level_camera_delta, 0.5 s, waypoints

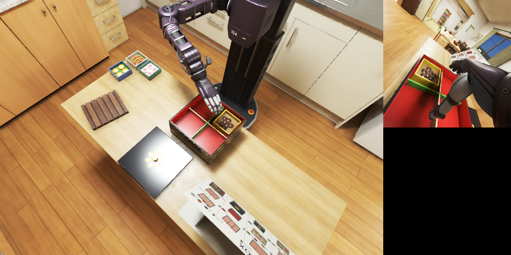R 94 705 482, 13 97 -20, 55 -24 -80, 81, tips 13 -19 99, 18 98 99, 3 98 100, -10 99 97, -24 96 80. Base. Camera 879, 1 89 46, 100 -2 0

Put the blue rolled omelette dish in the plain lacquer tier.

R334524610509557503500t500500500i500500500m500500500r500500500l500500500 B500500500
